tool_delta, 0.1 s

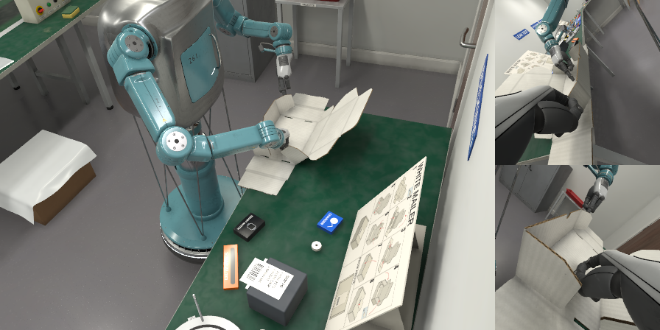R 5 1075 1155, 4 100 7, 45 -8 89, 0, tips 34 79 92, 22 111 122, 5 40 64. L 43 1034 1458, 11 99 -10, -1 10 99, 0, tips 33 -79 92, 23 -100 126, 5 -40 64. Base. Camera 1880, -7 69 72, 99 10 0

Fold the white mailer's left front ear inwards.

R501499506503500500500t500500499i500494503m500500500 L489469505501509500500t500500499i500499500m500500500 B500500500
